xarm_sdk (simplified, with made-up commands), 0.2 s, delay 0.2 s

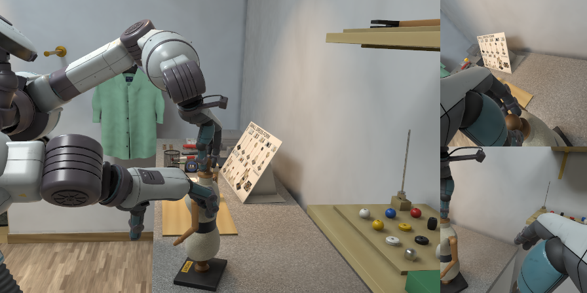R 680 -446 324, 9 52 -85, 88 35 31, 119, tips 21 -14 152, 30 130 154, 6 130 155. L 714 -112 337, -1 0 -100, -27 -96 0, 22, tips 20 -37 153, 33 -79 154, 8 -79 154. Base. Camera 804 -1164 660, -5 97 -25, 100 7 5
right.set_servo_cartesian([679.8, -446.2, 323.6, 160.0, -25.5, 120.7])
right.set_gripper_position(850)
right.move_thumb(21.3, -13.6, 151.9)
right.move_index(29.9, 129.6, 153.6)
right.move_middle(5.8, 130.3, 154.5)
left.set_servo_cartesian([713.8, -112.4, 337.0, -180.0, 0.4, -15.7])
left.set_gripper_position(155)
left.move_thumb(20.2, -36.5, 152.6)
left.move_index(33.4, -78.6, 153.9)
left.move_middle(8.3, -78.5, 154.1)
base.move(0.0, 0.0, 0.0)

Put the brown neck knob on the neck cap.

right.set_servo_cartesian([679.2, -446.9, 323.4, 160.0, -25.5, 120.6])
right.move_thumb(21.2, -13.5, 151.9)
right.move_index(30.0, 129.5, 153.6)
right.move_middle(5.7, 130.2, 154.5)
left.set_servo_cartesian([713.0, -111.3, 338.0, -180.2, 0.3, -65.4])
left.set_gripper_position(48)
left.move_thumb(21.1, -44.8, 150.5)
left.move_index(32.5, -73.8, 152.7)
left.move_middle(8.4, -74.4, 152.7)
base.move(0.0, -0.1, 0.0)
